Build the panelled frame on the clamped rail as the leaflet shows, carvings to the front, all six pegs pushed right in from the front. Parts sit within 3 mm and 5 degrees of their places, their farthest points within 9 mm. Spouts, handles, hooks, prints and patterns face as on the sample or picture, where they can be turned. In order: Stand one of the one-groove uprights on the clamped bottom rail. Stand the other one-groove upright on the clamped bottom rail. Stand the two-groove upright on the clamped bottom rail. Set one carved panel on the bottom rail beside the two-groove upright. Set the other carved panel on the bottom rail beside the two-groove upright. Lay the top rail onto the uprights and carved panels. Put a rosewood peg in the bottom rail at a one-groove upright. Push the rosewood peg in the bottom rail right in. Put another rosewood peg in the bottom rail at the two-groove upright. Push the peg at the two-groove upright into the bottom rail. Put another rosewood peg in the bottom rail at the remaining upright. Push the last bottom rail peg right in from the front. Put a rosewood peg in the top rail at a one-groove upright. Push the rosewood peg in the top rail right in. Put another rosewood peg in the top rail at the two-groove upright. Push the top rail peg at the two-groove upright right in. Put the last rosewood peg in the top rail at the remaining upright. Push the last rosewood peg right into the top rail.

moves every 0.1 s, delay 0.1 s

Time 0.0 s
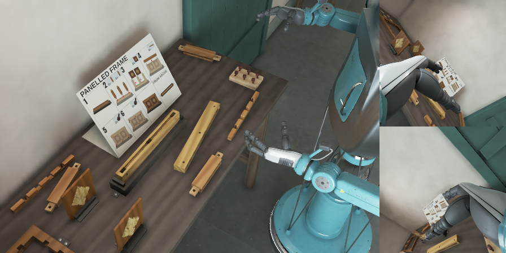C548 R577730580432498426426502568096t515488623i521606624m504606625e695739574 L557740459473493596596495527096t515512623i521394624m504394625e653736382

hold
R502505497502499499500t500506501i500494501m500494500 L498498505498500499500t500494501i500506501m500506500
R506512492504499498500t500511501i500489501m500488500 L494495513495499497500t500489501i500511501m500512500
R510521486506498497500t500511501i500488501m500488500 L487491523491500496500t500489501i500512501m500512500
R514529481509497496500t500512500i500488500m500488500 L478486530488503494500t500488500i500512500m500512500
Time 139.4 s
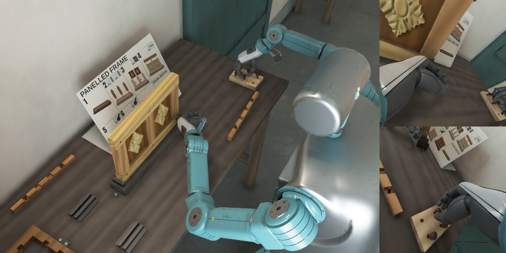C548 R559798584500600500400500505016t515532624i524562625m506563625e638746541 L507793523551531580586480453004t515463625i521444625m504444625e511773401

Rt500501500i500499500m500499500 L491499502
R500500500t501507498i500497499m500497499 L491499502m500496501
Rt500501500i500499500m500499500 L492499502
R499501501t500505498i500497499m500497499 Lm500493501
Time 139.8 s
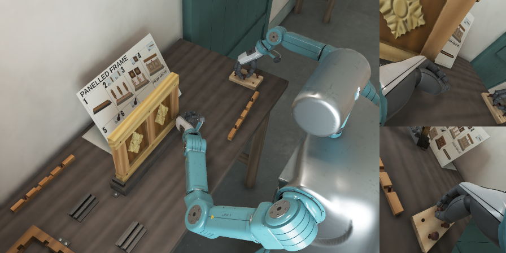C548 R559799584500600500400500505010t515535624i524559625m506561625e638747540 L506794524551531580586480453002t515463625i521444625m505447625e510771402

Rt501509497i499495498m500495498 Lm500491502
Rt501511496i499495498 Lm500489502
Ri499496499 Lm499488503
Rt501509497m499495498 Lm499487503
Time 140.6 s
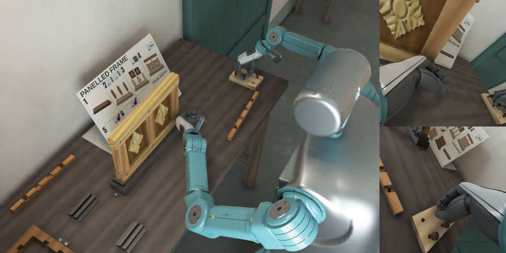C548 R559799584500600500400500505008t515536624i523558625m506560625e638747540 L506793524551531581586479454002t515463625i521444625m504448624e510771402

Rm500498499 Lm500482504
Rt500503499i500499499 Lm500482504
R499499501t501504499 L493500500m500482504
R499492501t501508498i499496499m500496499 L501501497m500481504
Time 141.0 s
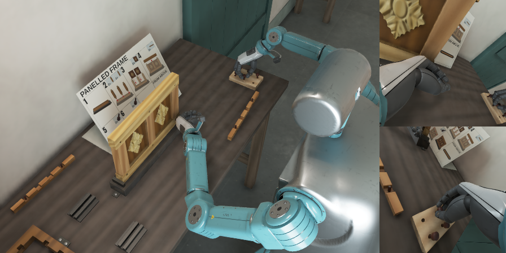C548 R559799584500600500400500505008t515536624i524558625m506560625e638747540 L506793524551531580586479454003t515463625i521444625m504446624e510771402

R498483501t501509497m500496498 L509501493
R498477499502498501500t501509497i499495498m500495498 L513503487498500499500
R499476497505496501500i499495498m500494498 L515505481497497496500m500498500
R497478493509493502500 L510504469495495491500m500511498e504515472
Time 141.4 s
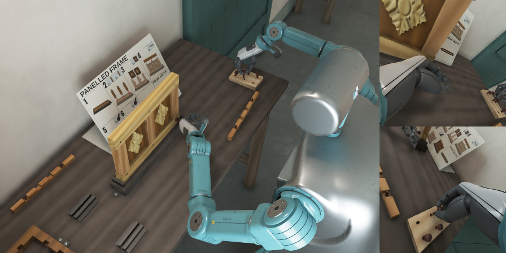C548 R558792584500600502400499503007t515537624i523558625m506560625e638745541 L510794520550532580586478455012t515463625i521444625m504429628e512775399

R492481488513491502500m500495498 L501501457493495488500m500514497
R488485481515489502500 L488498451493497488500m500511498
R485489475515488502500 L479496451494500489500
R482495470514488503500 L471494453495501490500e471481457
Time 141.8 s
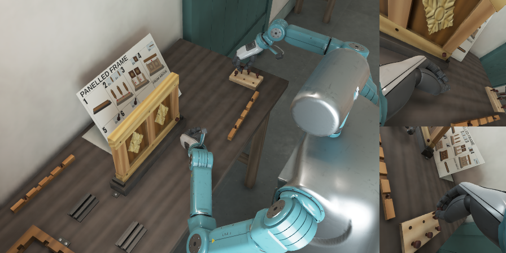C548 R555784579495598521401498489007t515537624i523558625m506559625e643741541 L509794502550531581584461463005t516463625i521444625m504442626e511779385

R479499467514489503500 L467494455497502492500m500501500e470475458
R477502464514489503500 L464495457498504494500e474473460
R475504461515488503500 L463494459499504496500e479472463
R475505459515488502500 L463494459501504499500
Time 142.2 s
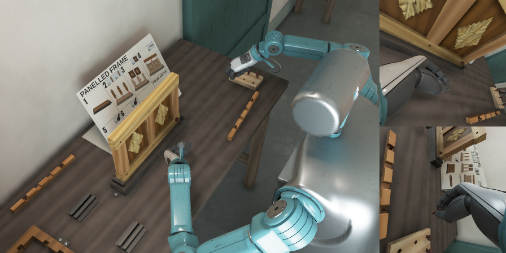C548 R545784565487591540404498472007t515537624i523558625m506559625e644742541 L495792484556529577578450462004t516463625i521444625m504443626e500770367

R474507456515489502500 L465495458503504503500
R473508455515489503500 L469495456506503507500
R473509454515489503500 L475495456508502511500
R474508453515489502500 L484496462508502513500
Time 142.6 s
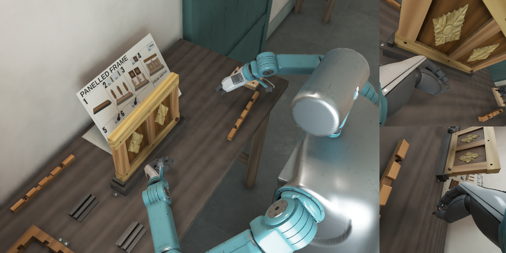C548 R533786547476579556410503457007t515537624i523558625m506559625e638750539 L481790466558529576579458456004t516463625i521444625m504444626e496761351

R474508453515489502500 L490496470507501513500
R474508453515488503500 L495497479506500512500
R474508452515488503500 L497498485505499509500
R475507452515489502500 L499499492503500505500
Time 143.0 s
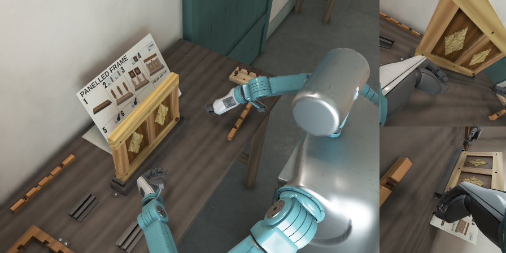C548 R522789528463565567418511444007t515537624i523558625m506559625e626763534 L476789454553531579585477452004t516463625i521444625m504444626e499759339

R475507452515489502500
R476507453515488503500
R477506454515488503500
R477505455515489502500
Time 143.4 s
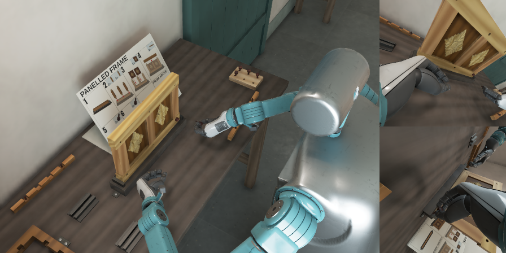C548 R510792508450548572428522435007t515537624i523558625m506559625e613773525 L476788453552531580585481452004t516463625i521444625m504444626e501759337

R477504457515489502500
R477504460515488502500
R478504463514488503500t500510497m500495498
R477503467514488503500t500511496i499494498m500494497
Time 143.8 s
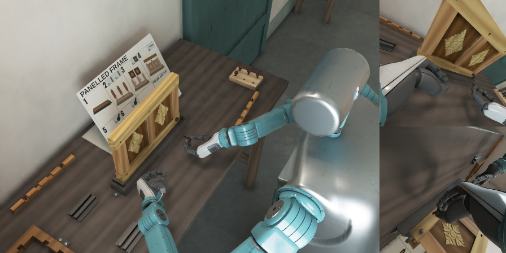C548 R500792490437530571438536430007t515537624i523558625m506559625e601778516 L476788453552531580585480452004t516463625i521444625m504444626e501759337

R477503472515489502500t500512496
R477502479515489502500t500513496m500493497
R477502485515488502500t501514495i499493498
R477502493514488502500
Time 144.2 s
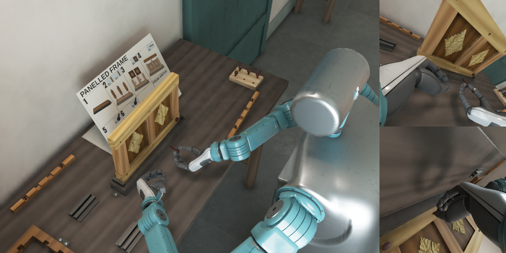C548 R489793479425512565448549430006t515537624i524557625m506559625e592778510 L476788453552531580585480452004t516463625i521444625m504444626e501759337

R478502501512490502500
R480501506508493501500
R484500508505496501500
R490500506
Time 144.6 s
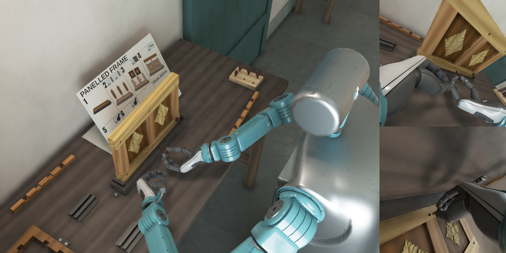C548 R480793479417501556456559433006t515537624i524557625m506559625e586774511 L476788453552531580585480452004t516463625i521444625m504444626e501759337

hold
hold
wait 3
R502500500
hold
